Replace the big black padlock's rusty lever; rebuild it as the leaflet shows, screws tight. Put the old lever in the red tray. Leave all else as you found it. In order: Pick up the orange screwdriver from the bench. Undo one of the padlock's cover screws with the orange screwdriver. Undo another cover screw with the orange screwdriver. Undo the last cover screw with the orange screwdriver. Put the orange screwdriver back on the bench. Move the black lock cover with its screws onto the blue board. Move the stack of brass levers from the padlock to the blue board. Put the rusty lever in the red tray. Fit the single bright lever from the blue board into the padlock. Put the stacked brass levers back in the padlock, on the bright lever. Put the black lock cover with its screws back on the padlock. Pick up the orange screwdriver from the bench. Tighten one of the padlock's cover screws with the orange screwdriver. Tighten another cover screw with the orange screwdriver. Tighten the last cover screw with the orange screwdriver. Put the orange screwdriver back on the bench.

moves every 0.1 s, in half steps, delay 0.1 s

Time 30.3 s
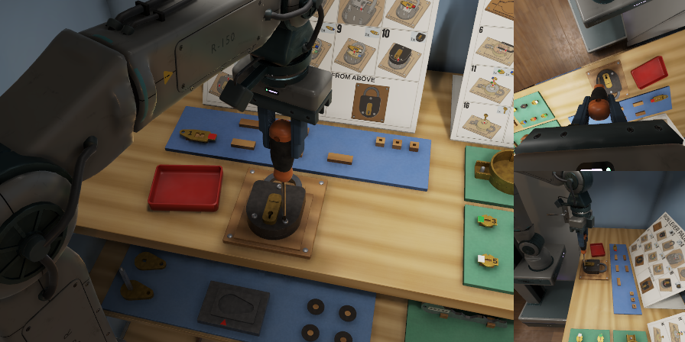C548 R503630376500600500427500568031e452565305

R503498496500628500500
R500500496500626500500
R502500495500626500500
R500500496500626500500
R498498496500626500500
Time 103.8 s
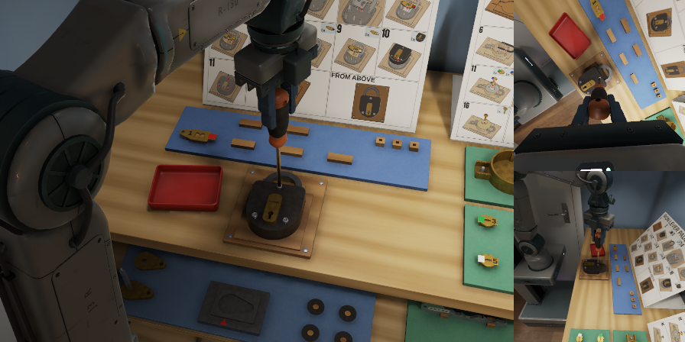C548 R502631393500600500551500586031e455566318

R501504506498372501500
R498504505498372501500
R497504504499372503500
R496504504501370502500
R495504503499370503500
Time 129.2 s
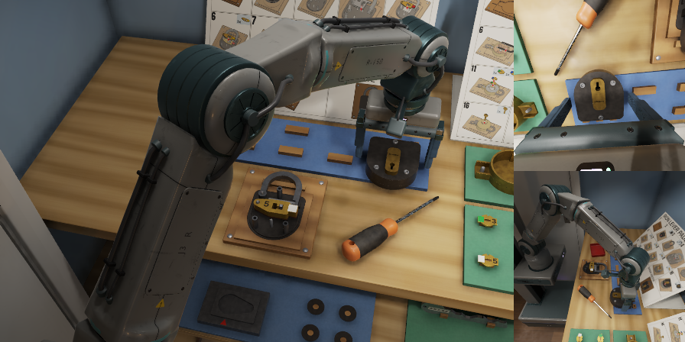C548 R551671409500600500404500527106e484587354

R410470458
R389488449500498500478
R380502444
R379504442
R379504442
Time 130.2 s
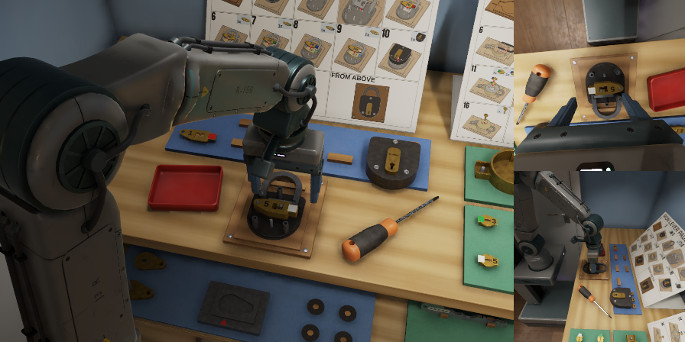C548 R501669386500600501403500526084e456567322

hold
R501500502
hold
hold
R500516500500502500500
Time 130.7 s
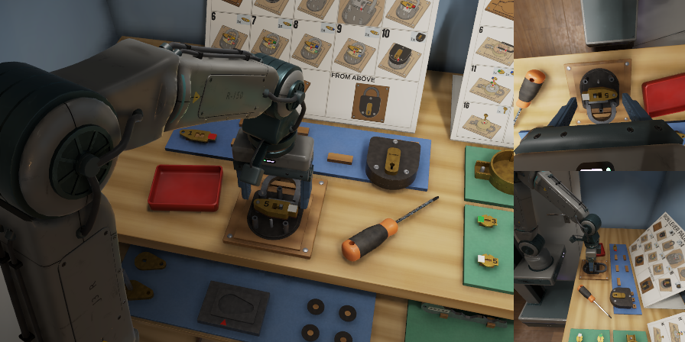C548 R500669386500600500403500526084e456567322

R500532500
R500540500
R500534500
R499522498
hold
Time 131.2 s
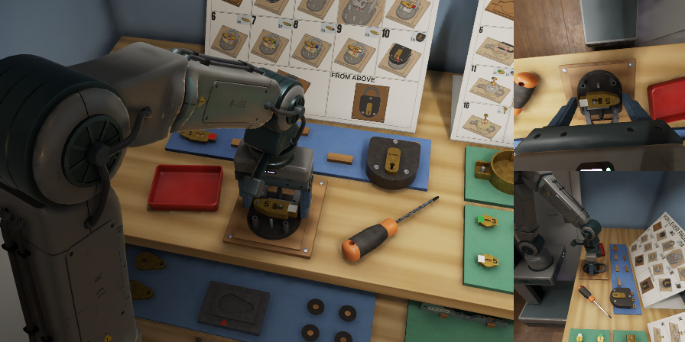C548 R500676385500600500404500526084e458568326

hold
hold
R501502502
R501506502
R500510500
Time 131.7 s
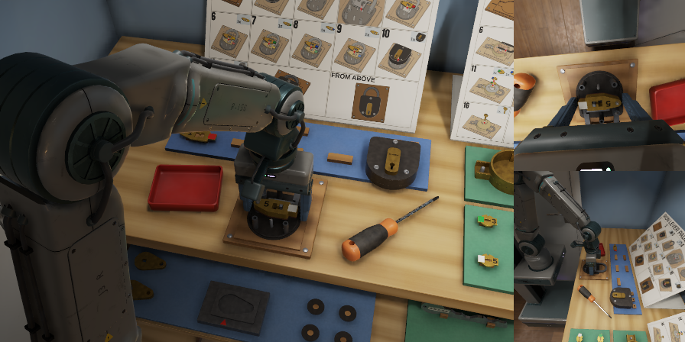C548 R500677386500600500404500526084e458568326

R500500500
hold
hold
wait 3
R500498500
R500492500498500496500
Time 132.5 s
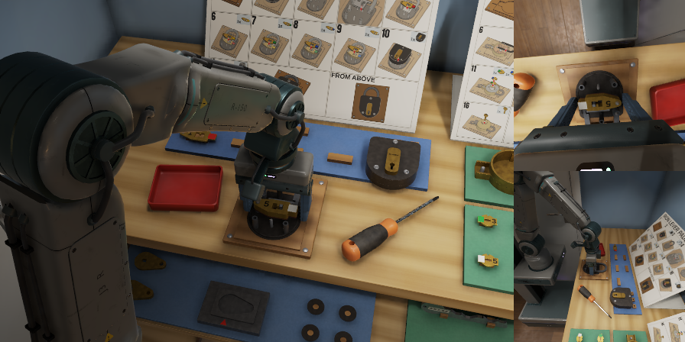C548 R500677386500600500404500527084e458568326

R500484500497500490500
R500486500
hold
hold
hold
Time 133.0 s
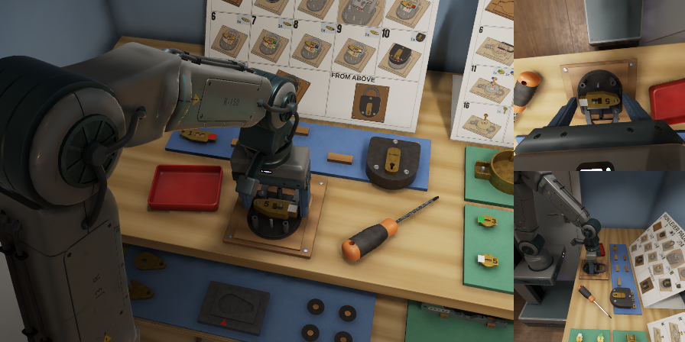C548 R500675386504600499404504526084e457567325

hold
R500502500
hold
R500502500500500500474
R500500500
hold
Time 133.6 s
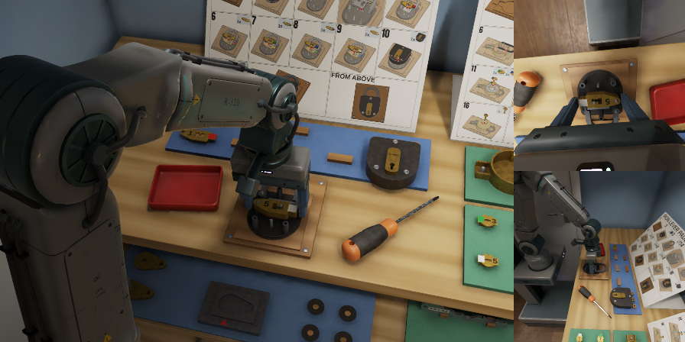C548 R499675386504600499404504526072e457567325

hold
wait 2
R500494500
R500488500
R500482500
R500482500
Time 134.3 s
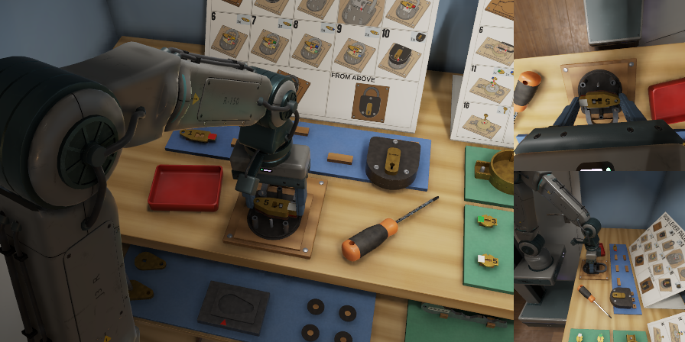C548 R499673386504600499404504527072e456567324

R500488500
hold
hold
R500482500
R502468508
R509470536
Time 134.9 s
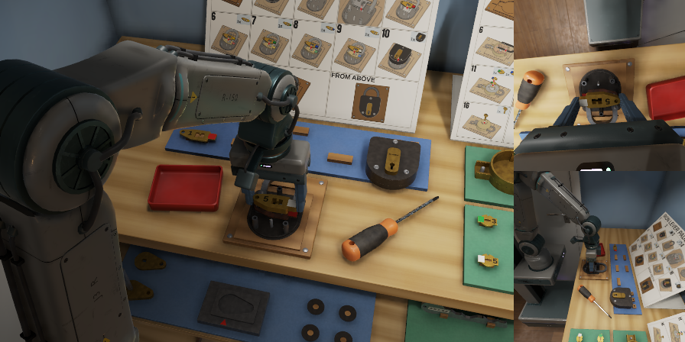C548 R500670386504600499404504527072e456567322

R515486566
R522500592
R525502602
R526502605
R525502602
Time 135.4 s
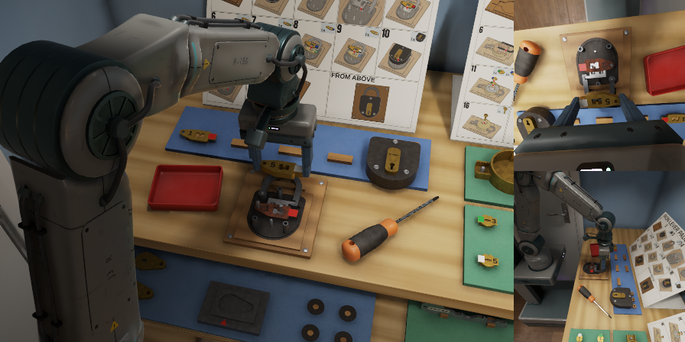C548 R504668405504600498404504526072e460572340

R519506582
R514510558
R508508529
hold
R500498500500502500500
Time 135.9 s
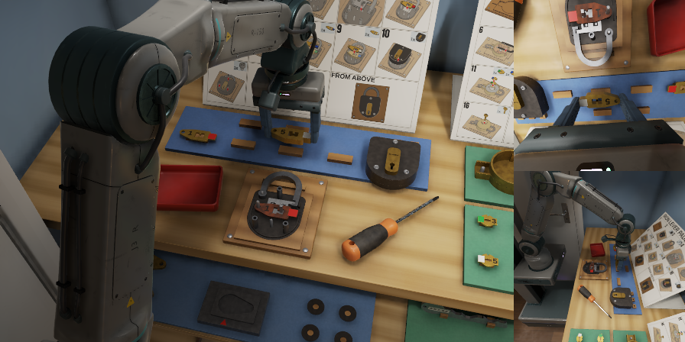C548 R508670421504600499404504526072e464578351

hold
R500498500500500500500
R500500500
R499512498
R497526499500498500500
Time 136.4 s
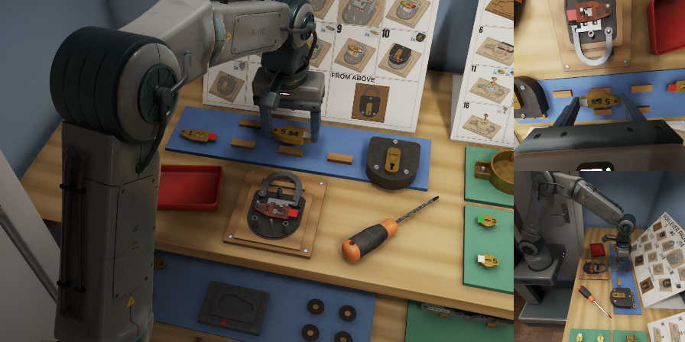C548 R508670421504600499404504527072e464578351

R497532499
R497528499
R497518499
hold
R500500500
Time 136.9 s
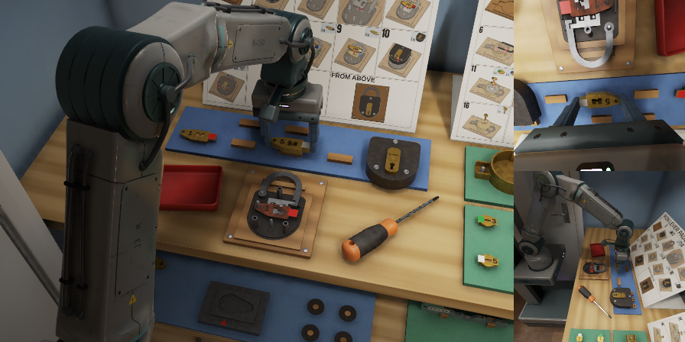C548 R507676421504600499404504526072e464579352

hold
hold
R500502500
R500506500
R500508500
R500508500
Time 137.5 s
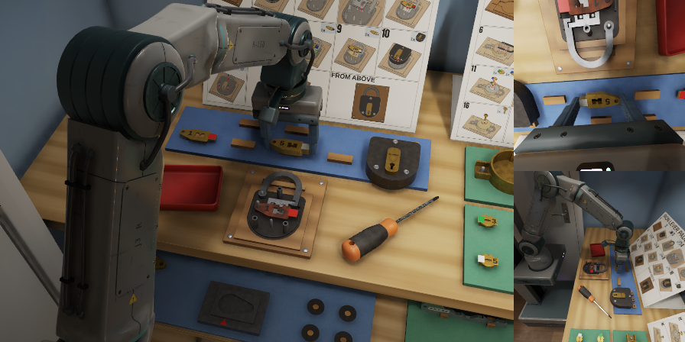C548 R507677421504600499404504526072e464580353

hold
R500498500
hold
hold
hold
hold
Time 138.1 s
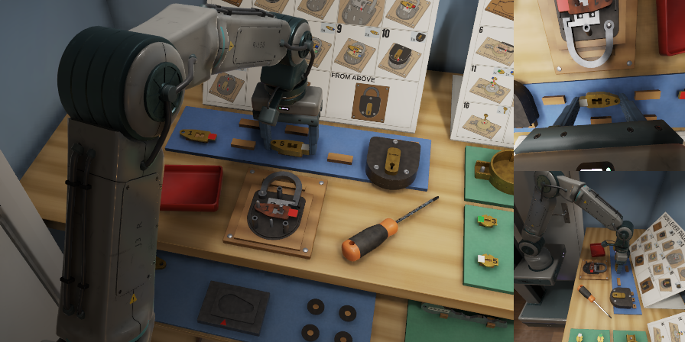C548 R507677421504600499404504526072e464580353

hold
R500500500500500500512
hold
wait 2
R499488498
R499464498
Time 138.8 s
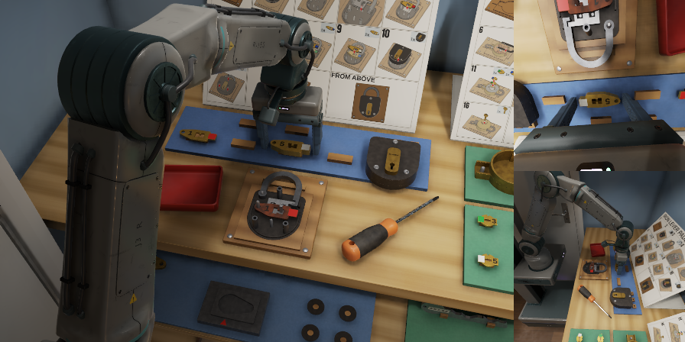C548 R507677421504600499404504526084e464579353

R497448486
R492454457
R485472427501500502500
R479488401500500504500
R476498391500500504500
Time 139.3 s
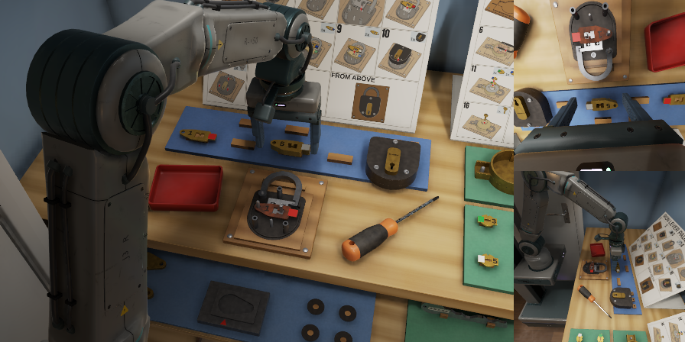C548 R505668408503600499403503526084e461572339

R475500387500498504500
R477504402
R485510425499500503500
R491514455
R496508479
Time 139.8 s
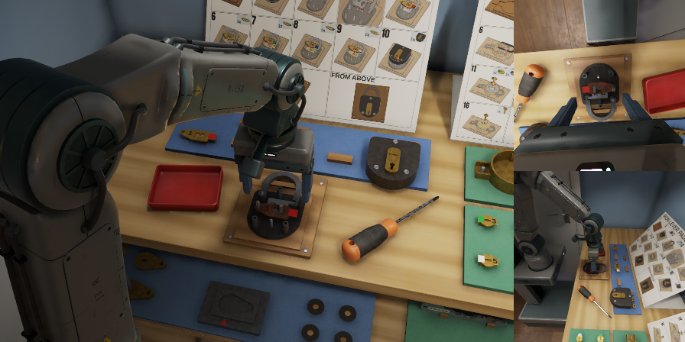C548 R500669386501600500403501526084e456567322

R499502494
hold
R500500500501500502500
hold
hold
R500514500500502500500
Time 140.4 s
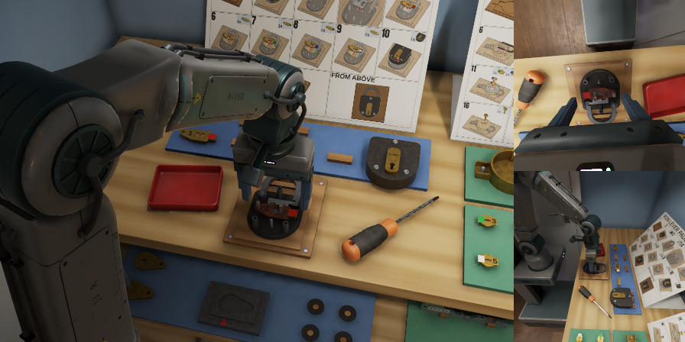C548 R500670385500600500403500526084e456567322

R498526501500504500500
R498532501
R498528501
R499518498
hold
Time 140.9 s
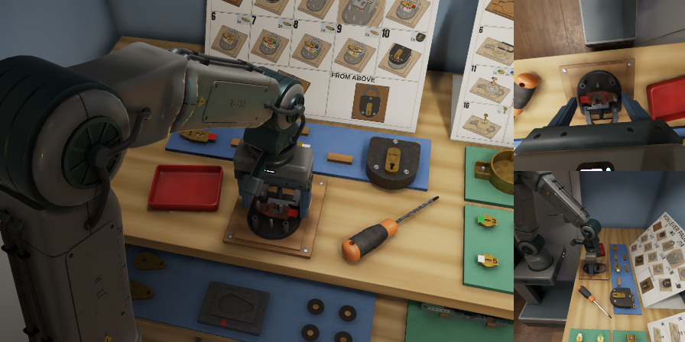C548 R499676385500600500404500527084e458567325

hold
R500500500500500500474
hold
hold
hold
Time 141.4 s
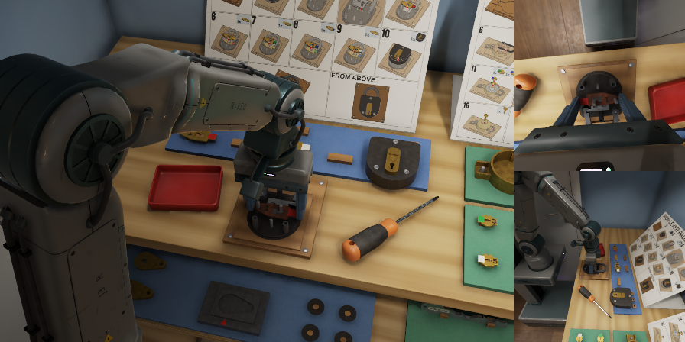C548 R499676385500600500404500527072e458567325

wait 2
R500488500
R500476500
R500464500
R500462500
R492456502
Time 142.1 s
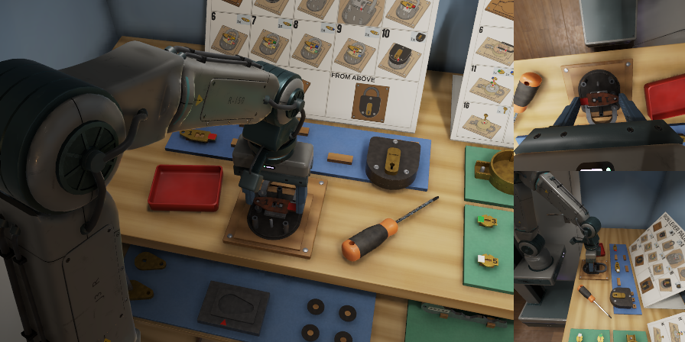C548 R499670385500600500404500527072e456567322

R478456509500496500500
R445470523499492498500
R415492536499488498500
R395504544500484500500
R391506546501484502500
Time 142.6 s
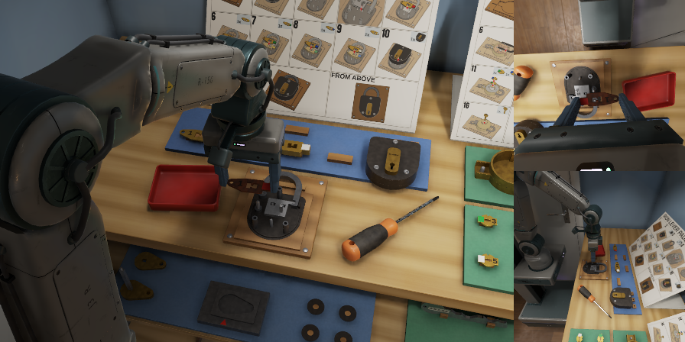C548 R484664392501600500402501520072e453566319

R389506547501484502500
R396508546500484500500
R421520533500488500500
R452530520501492502500
R479524508
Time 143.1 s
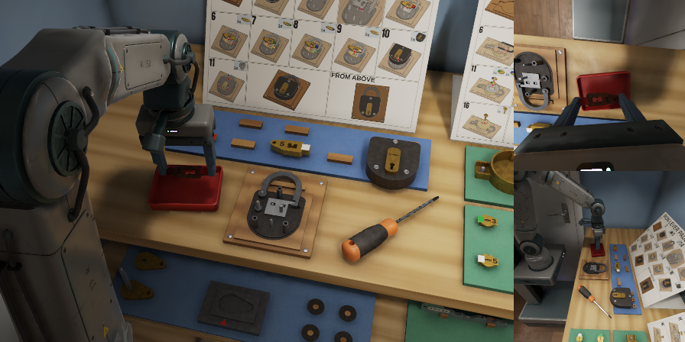C548 R462669401501600500400501508072e450567324

hold
hold
hold
hold
R500518500497504499500
R503536501497506499500
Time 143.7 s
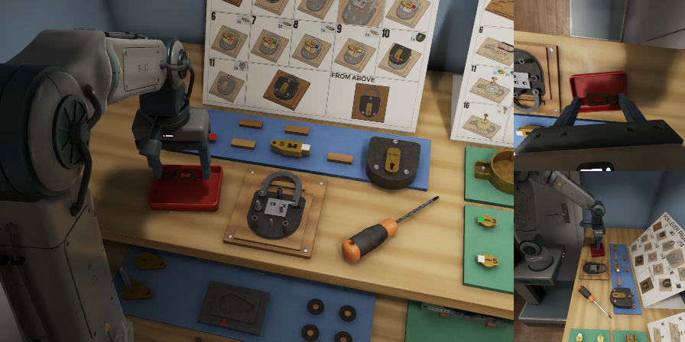C548 R461671402500600500400500509072e450567326

R501546502
R502540499
R499524498
hold
hold
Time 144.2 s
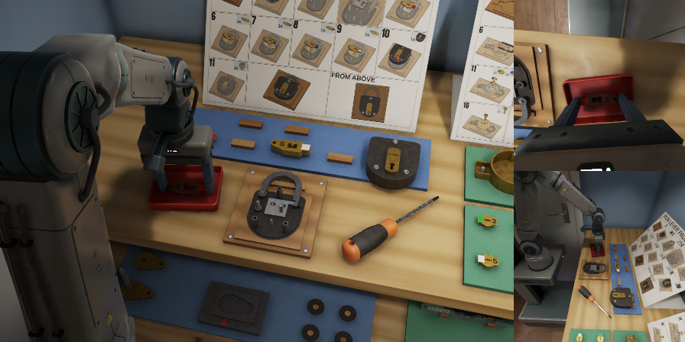C548 R461679401500600499401500511072e451568331

hold
R500500500500502500500
R500504500
R500508500
R500510500
R500510500
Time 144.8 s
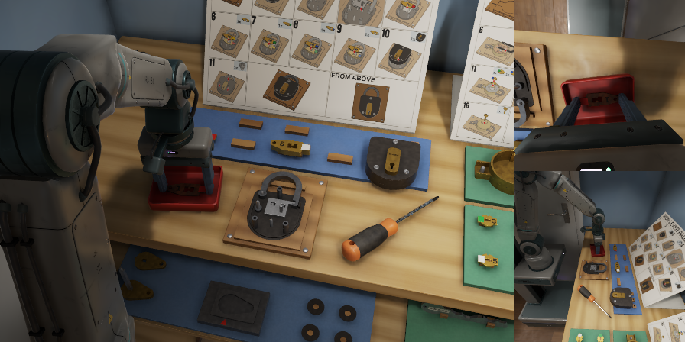C548 R461680402500600499401500511072e451569331

R500510500
R500500500
hold
hold
hold
hold
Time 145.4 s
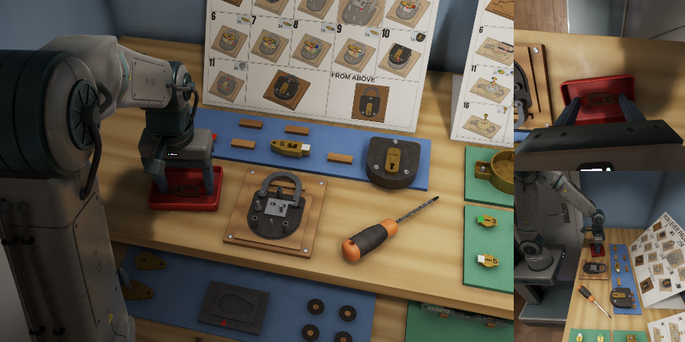C548 R461680401500600499401500511072e451569332

hold
R500500500500500500510
R501500502500500500508
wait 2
R499498498
R499478498
